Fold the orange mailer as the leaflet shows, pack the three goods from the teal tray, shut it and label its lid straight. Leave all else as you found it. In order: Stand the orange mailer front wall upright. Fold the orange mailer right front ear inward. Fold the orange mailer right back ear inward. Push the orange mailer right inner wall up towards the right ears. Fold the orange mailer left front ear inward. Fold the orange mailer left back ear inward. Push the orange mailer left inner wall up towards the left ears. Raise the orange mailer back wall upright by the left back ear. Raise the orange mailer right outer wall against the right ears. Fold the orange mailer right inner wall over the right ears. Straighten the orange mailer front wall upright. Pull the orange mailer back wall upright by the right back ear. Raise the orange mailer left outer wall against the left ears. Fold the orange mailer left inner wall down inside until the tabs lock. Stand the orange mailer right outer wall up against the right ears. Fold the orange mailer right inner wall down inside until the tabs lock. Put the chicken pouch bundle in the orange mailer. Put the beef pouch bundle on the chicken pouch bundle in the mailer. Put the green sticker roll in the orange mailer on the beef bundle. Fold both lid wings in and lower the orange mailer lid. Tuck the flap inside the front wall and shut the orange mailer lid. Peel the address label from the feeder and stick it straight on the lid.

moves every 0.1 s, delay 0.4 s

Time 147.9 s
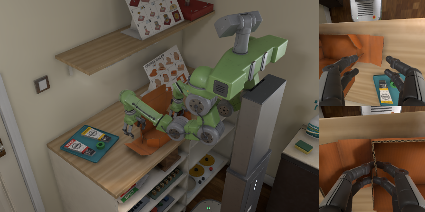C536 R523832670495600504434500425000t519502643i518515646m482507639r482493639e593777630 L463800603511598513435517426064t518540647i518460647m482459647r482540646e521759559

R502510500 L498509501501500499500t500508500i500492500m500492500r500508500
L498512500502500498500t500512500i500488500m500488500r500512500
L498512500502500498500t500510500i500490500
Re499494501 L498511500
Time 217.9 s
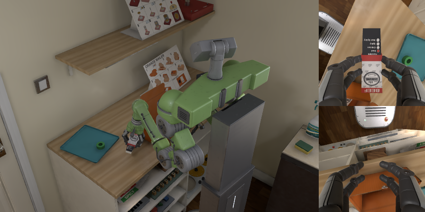C536 R538824627475596510426488434036t519474646i518526647m482526647r482474647e607801580 L466812592477597505405477522039t518527646i518472646m482469646r482531646e515784526

L545501533512508505500
L535500539506510500500e498506524
Re501499499 L523500545496514492500e506494545
L512498552488516486500
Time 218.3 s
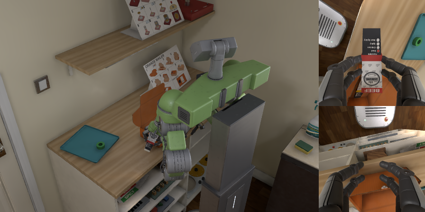C536 R538824627475596510426488434036t519474646i518526647m482526647r482474647e607801580 L492812600470592525411463527039t518527646i518472646m482469646r482531646e512791518

L503497558485517484500
L496496561485517485500
L489495560487516487500
L487496554489514488500
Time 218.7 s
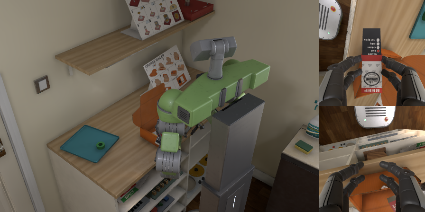C536 R538823627475596511426488434036t519474646i518526647m482526647r482474647e607801580 L504813617477592531415466540039t518527646i518472646m482469646r482531646e513790535

L490501533494509492500
L496509512
L500519500
L501526497
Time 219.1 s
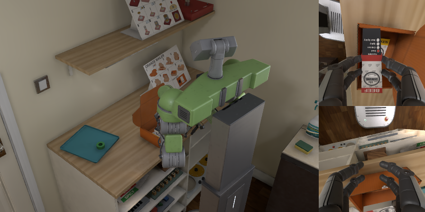C536 R538824628475596510426488434036t519474646i518526647m482526647r482474647e607801580 L502812642502599512423494563039t518527646i518472646m482469646r482531646e508778567

L500530498
L499531500
L499527500
L500522499
